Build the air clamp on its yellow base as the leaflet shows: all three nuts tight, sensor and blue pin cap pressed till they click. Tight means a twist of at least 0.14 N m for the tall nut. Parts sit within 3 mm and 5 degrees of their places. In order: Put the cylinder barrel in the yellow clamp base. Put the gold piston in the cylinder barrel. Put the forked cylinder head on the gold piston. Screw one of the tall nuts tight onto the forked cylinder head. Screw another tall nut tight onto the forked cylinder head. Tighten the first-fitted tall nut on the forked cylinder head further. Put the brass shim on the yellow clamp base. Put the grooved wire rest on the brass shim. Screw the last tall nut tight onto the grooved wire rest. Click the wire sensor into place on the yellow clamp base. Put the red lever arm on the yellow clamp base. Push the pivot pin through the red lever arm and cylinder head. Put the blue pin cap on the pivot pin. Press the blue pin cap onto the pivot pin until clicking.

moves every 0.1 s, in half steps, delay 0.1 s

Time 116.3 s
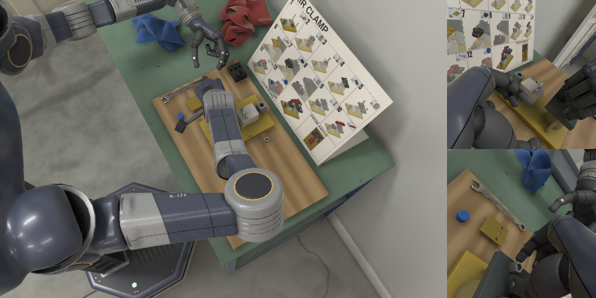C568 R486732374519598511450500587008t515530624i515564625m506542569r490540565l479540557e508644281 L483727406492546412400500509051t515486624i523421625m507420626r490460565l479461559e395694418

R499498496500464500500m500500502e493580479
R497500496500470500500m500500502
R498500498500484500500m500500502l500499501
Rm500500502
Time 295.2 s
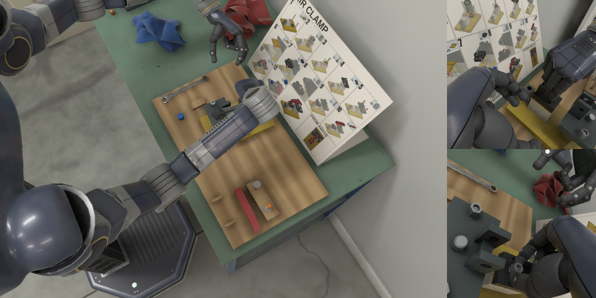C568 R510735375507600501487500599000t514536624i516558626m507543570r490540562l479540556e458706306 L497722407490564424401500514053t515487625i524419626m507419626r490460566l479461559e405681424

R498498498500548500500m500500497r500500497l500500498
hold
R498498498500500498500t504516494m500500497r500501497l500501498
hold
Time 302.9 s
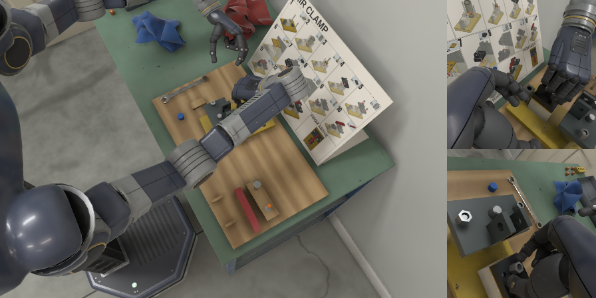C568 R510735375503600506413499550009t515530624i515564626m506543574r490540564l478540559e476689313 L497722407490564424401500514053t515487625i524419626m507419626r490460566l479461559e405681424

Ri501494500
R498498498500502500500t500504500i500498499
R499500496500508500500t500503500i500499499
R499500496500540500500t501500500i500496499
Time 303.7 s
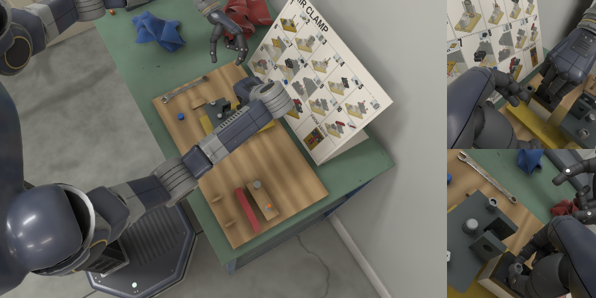C568 R510736376506600503458500591001t514535624i516558625m506544573r490540564l479539558e465702308 L497722407490564424401500514053t515487625i524419626m507419626r490460566l479461559e405681424

R498498498500602500500m500500497r500500497l501501497
R499498496500570498500m500500497
R499498496500528498500m500500497r500500497
Rm500500497r500500497l500500498
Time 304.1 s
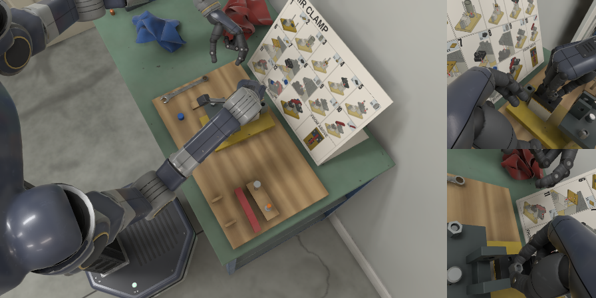C568 R510735376507600499518500598001t514535624i516558626m506544569r491540561l479540555e451711302 L497722407490564424401500514053t515487625i524419626m507419626r490460566l479461559e405681424

hold
R498498498500498500500t502512496i502486495m500500498
R498498498500496500500t501505498i501494498m500500499
R499498496500492500500t500499500i500501500m500500501r500500501l500500501
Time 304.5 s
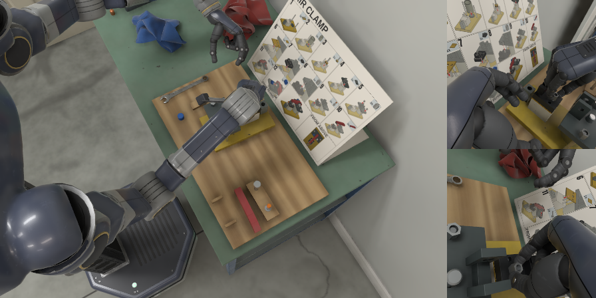C568 R510735376507600499518499598001t515535624i516558626m506544566r491540559l479540553e450711302 L497722407490564424401500514053t515487625i524419626m507419626r490460566l479461559e405681424

R499500496498460500500t500498500i500502500
R499500496498420500500t500497500i500503500
R501498496500400502500t500497500
R501498496502396502500t500498500i500502500
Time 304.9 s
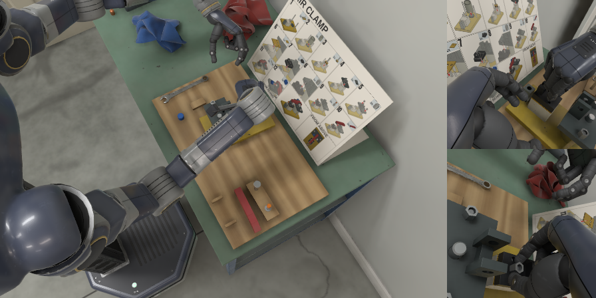C568 R510736375507600501477501597005t514532624i516561626m506544568r491540560l479540554e457708304 L497722407490564424401500514053t515487625i524419626m507419626r490460566l479461559e405681424

R501498496502400500500
R501496496500406500500i499501500m500500501r500500501
R499496496500430500500m500500502r500500502l500500502
R499496496502468500500i499501500m500500502r500501503
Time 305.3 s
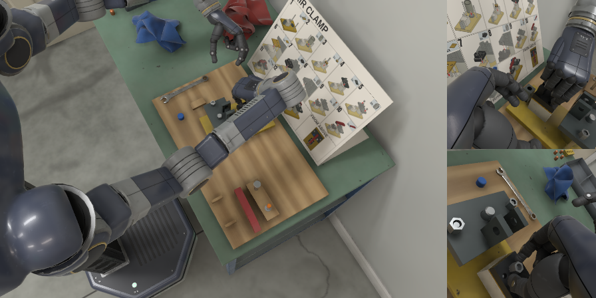C568 R511735376504600506418500557007t514531624i516563626m506544568r491540560l479540554e474693311 L497722407490564424401500514053t515487625i524419626m507419626r490460566l479461559e405681424

Rt501499501m500500502r499501503
R499498496500500500500m500500502r499501503l500500502
Rm500500502r500500502
Rm500500502r500500502l500500502
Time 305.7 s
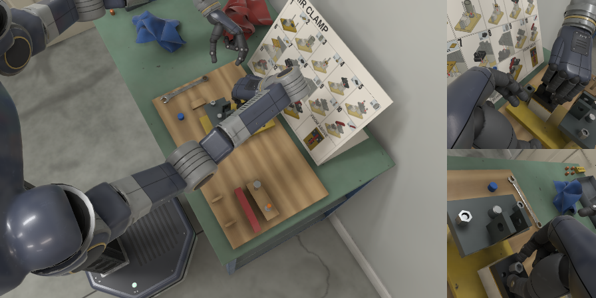C568 R510735375503600506414500550009t515530625i515564626m507544571r490541564l479540557e477689313 L497722407490564424401500514053t515487625i524419626m507419626r490460566l479461559e405681424

R498498498500502500500t500506500i501493500m500500503r500500502l500500503
R498498498500504500500
Rt500506500i501493500
Rt500506500i500498499
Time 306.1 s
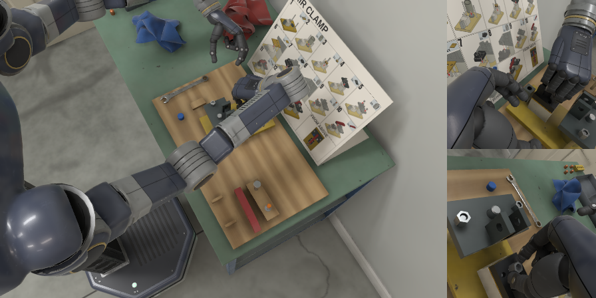C568 R510735376503600506414500552003t515534625i516560627m507544574r490541566l478539560e476690313 L497722407490564424401500514053t515487625i524419626m507419626r490460566l479461559e405681424

R499500496500522500500t500506498i501491497l501500499
R498500498500560500500t501512496i502486495m500500497r500500497l501500498e454554484
R496500497500586500500t502516493i504480493l501500497
R496500497500598500500i503482494m500500497r500500497
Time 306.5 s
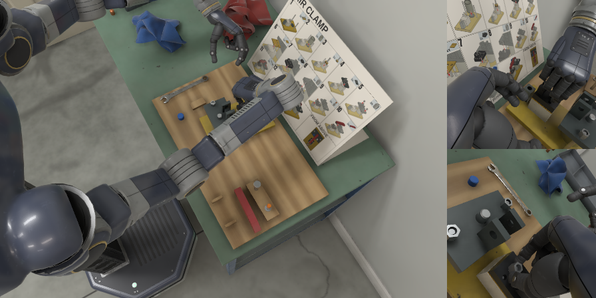C568 R510735376505600505434500575001t515535625i516558626m507544572r490541565l479540558e471696311 L497722407489564424401500514053t515487625i524419626m507419626r490460566l479461559e405681424

R498500498500604500500m500500497r500500497l501500498
R498500498500606500500m500500497r500500497l500500498
R498498498500588498500t504517494m500500497l500500498
R498498498500546498500m500500497r500500497l500500498
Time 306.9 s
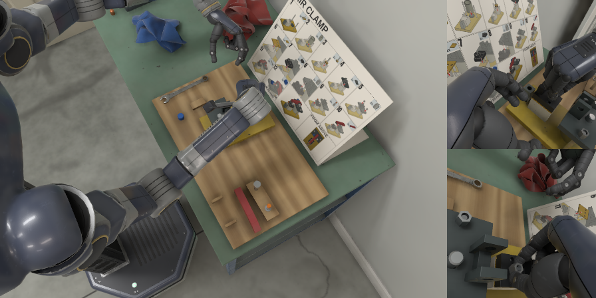C568 R510735375507600500505500600000t514535624i516558626m507544569r490540561l479540555e455709303 L497722407490564424401500514053t515487625i524419626m507419626r490460566l479461559e405681424

R498498498500514500500
R498498498500502500500i503483493m500500497r500501497l500501498
hold
Rt502510497i502490496r500500499l500500499
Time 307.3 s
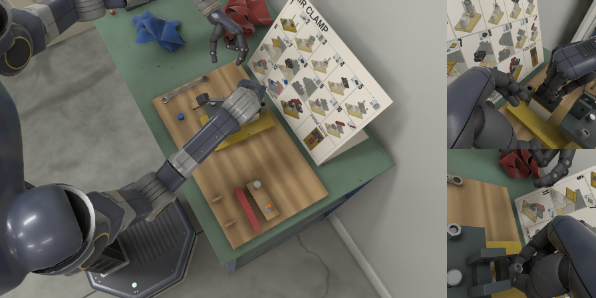C568 R510735376507600499518500598000t514535624i516558626m507544566r490541558l479540553e451711302 L497722407489564424401500514053t515487625i524419626m507419626r490460566l479461559e405681424

R499498496500496500500t500502500i500498500m500500501r500499501l500499501
R499500496500480500500t500499500i500501500m500500502
R499500496500440500500t500497500i500502500
R501500496500408500500t500496500i500503500e562460532
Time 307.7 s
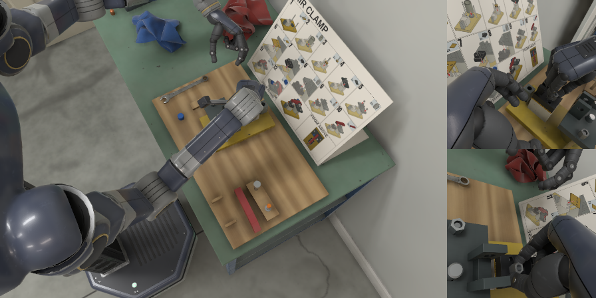C568 R510736375507600500505500600003t514534625i515560626m507544566r490540559l478540554e452711302 L497722407490564424401500514053t515487625i524419626m507419626r490460566l479461559e405681424

R503498496500398500500t500495500i499506500m500500501r500500501l501500501
R500498498500398500500t500497500i499505499m500499503r500500503l500500502
R501496496500402500500t501499500i500502499m500499505r500500504
R501496494500414502500m499500505r500500502l500500502
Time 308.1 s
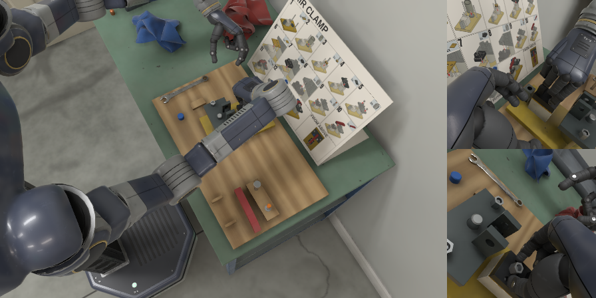C568 R510736376506600504434500575010t514530624i515565626m507543569r490540561l478539555e467700309 L497722407490564424401500514053t515487625i524419626m507419626r490460566l479461559e405681424

R501496494502448502500i500499500m499500504r500500502
Ri500499500r500500502l500500502
Rm500500502
Rr500500502l500500502
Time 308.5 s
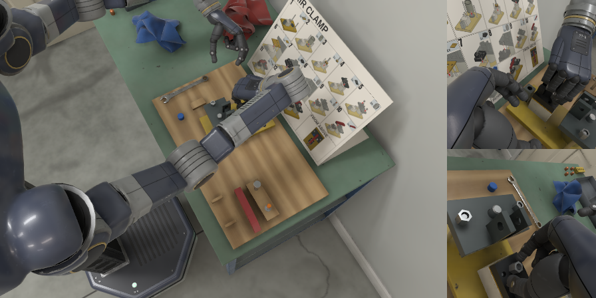C568 R511735375503600506414499550009t515530625i515565626m506543573r490540564l478539557e477689313 L497722407490564424401500514053t515487625i524419626m507419626r490460566l479461559e405681424

Rt500505500i500495500r500500502l501500502
R498500498500502498500
Rt500505500i500494500
R498500498500502500500t500505500i500499500
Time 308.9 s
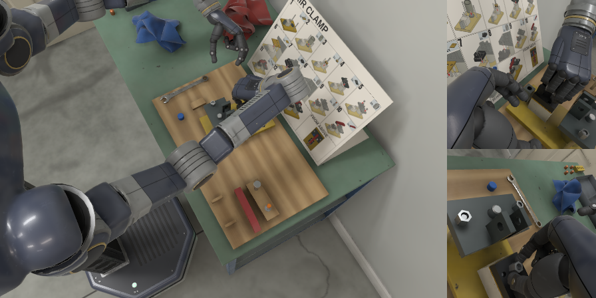C568 R511735375503600506414500551003t515534625i515561626m506543574r490540566l479539559e476689313 L497722407490564424401500514053t515487625i524419626m507419626r490460566l479461559e405681424

R498498498500508500500t500505500
R498498498500540500500t500504499i501494499
R496500497500574500500t501509496i502488496m500500498r500501498l500500498
R494500497500594500500t502514494i503482494m500500497r500500497
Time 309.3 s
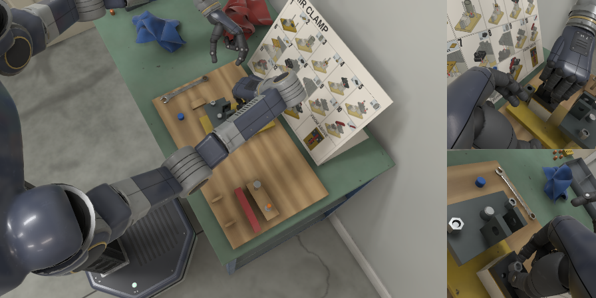C568 R511735376505600505427500568001t515535625i516560626m506543574r490540566l479539559e474693311 L497722407489564424401500514053t515487625i524419626m507419626r490460566l479461559e405681424

R496500497500604500500t503516494m500500497l501500497e419564471
R498500498500606500500m500500497r500500497
R498498498500604500500m500500497r500500497l501500498
R498498498502570500500m500500497l500500498
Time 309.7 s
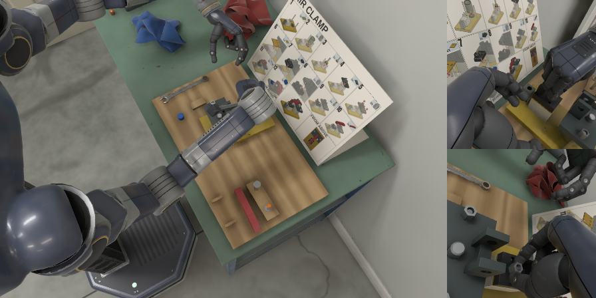C568 R510736375507600500496500600000t514536624i516558626m506544571r491540562l479539556e457708304 L497722407490564424401500514053t515487625i524419626m507419626r490460566l479461559e405681424

R498498498502526498500m500500497r500500497l500500498
hold
Rm500500497r499500497l500501498
Rt503514495i502487495l500500498
Rt501506498i501494498m500500499r500500499l500500499
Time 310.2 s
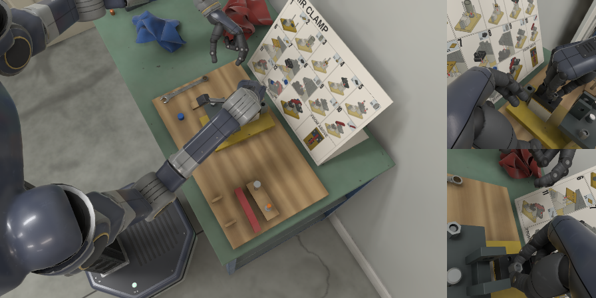C568 R510736375507600499518499598000t514535624i516558626m506544566r490540559l479540553e451711302 L497722407489564424401500514053t515487625i524419626m507419626r490460566l479461559e405681424

R496498497500494500500t500499500i500501500m500500502r501500502l500500501
R497498496498460500500t500498500i500502500r501500502
R499500496498420500500t500497500i499503500
R501500496500400500500t500496500i499503500
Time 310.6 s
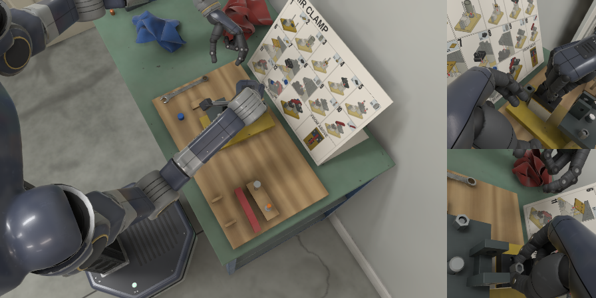C568 R510736375507600500496500600004t514534624i516560626m506544568r491540560l479540554e453710302 L497722407490564424401500514053t515487625i524419626m507419626r490460566l479461559e405681424

R503498496502396502500
R503496496502400502500i500502500
R501496496500406500500t501499500m500500502r499500502l501499502
R499496494500430500500t501500500m500499503r499500504l501498503
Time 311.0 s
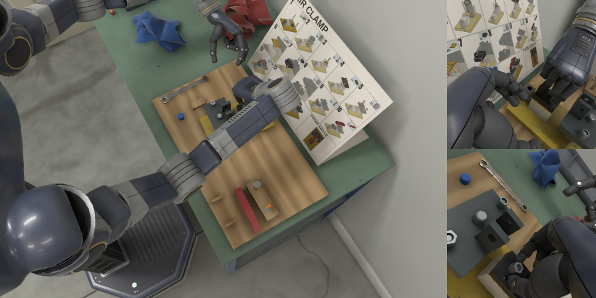C568 R510736376505600505427500569008t514530624i516563626m506544568r491540560l479540554e470698309 L497722407490564424401500514053t515487625i524419626m507419626r490460566l479461559e405681424

R499496494500468500500m500499504
Rm500499503r500501503l500500502
Rm500500502r500500502l500500502
Rm500501502r500500502
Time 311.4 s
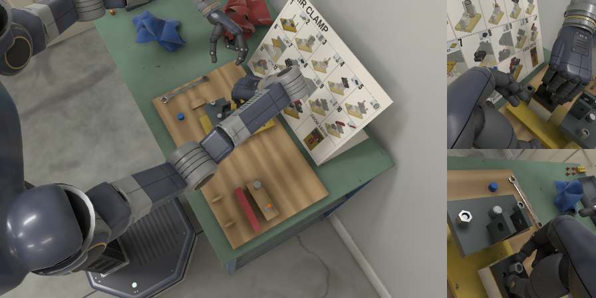C568 R510735375503600506413500550008t515530624i516564626m506543572r490540564l479539557e477689312 L497722407490564424401500514053t515487625i524419626m507419626r490460566l479461559e405681424

Rt500505500i500494500r500500502l500500502
R500500498502504500500
Ri500493500
R499498496500502500500t500504500i500498499
R499498496500522500500t501501500i501495499
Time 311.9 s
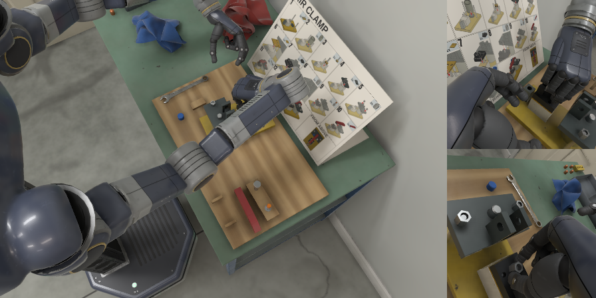C568 R510735375503600506414500551003t515534624i515560626m506544574r490540566l479539559e477690312 L497722407490564424401500514053t515487625i524419626m507419626r490460566l479461559e405681424

R498500498500558500500t501507498i502490497m500500499r500500499l500501499e456552484
R496500497500586500500t502512496i503484495m500500497r500500497l500500498
R496500497500600500500t502516494i503482493l501500497
R498500498500604500500m500500497r500500497l501500497
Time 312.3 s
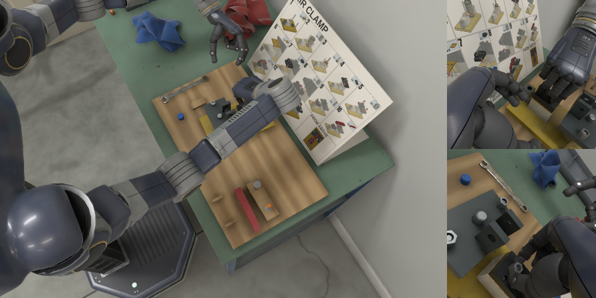C568 R510736376505600504441500580001t514535624i516558626m506544573r490540565l479539559e467700309 L497722407490564424401500514053t515487625i524419626m507419626r490460566l479461559e405681424

R498500498500604500500t503516494m500500497r500500497
R498498498500588500500m500500497l500500498
R498498498500548498500m500500497r500500497l500500498
R498498498500514498500
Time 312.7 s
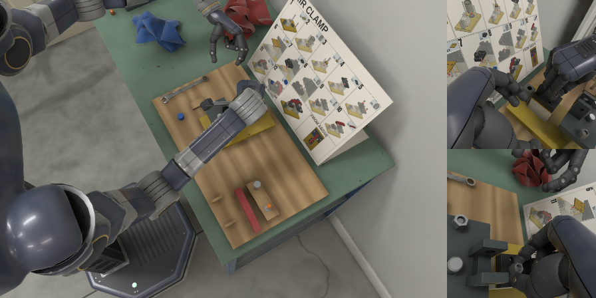C568 R510736375506600500511500599000t514536624i517558626m507544569r491540561l479539555e453711302 L497722407490564424401500514053t515487625i524419626m507419626r490460566l479461559e405681424

Rm500500497r500500497l500501498
hold
Rt502510497i501489496l500500499
R499498496500496500500t500502500i500498500m500500501r500500501l500499501
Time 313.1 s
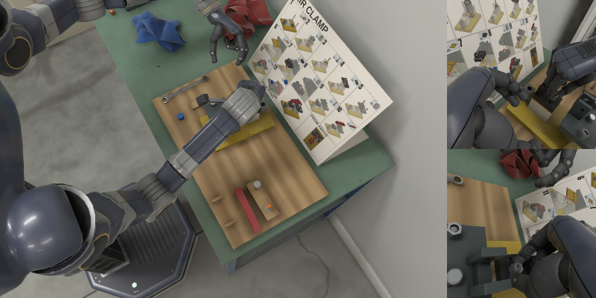C568 R510736375507600499518499598000t514535624i517558626m507544565r491540558l479540553e451711301 L497722407490564424401500514053t515487625i524419626m507419626r490460566l479461559e405681424

R499498496500480500500t500499500i500501500m500500502
R499500496498440500500t500498500i500502500
R499500496498408500500t500496499i500503499e562458532
R501498496500398502500t500496500i500503500
